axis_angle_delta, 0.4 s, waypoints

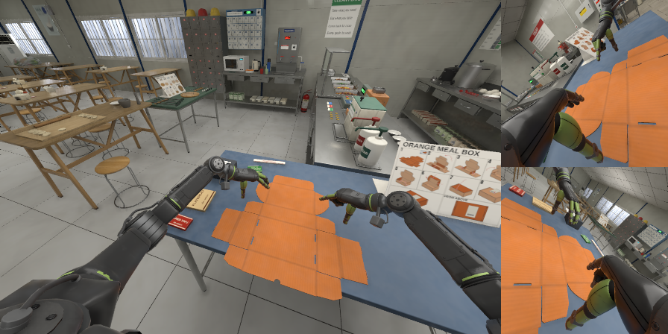R 610 -168 84, 14 24 -96, 53 80 28, 72, tips 15 -12 123, 15 105 124, 6 43 75, -10 40 66, -21 39 59. L 610 156 92, 13 -26 -96, -51 81 -29, 96, tips 15 12 123, 21 -106 124, 4 -106 125, -13 -107 122, -28 -104 102. Base. Camera 106 25 625, 76 23 -61, 29 -96 0

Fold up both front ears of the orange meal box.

right position: -0.2 0.5 -4.0; rotation: 0.67 -0.41 0.63 19.7; thumb: 0.0 0.0 0.0; index: 0.0 0.0 0.1; middle: 0.0 0.0 0.0; ring: 0.0 0.0 0.1; little: 0.1 0.0 0.0
left position: -0.5 0.5 -3.8; rotation: -0.66 -0.40 -0.63 19.9; thumb: 0.0 0.0 0.0; index: 0.0 0.0 0.0; middle: 0.0 0.0 0.0
base: 0.0 0.0 0.0
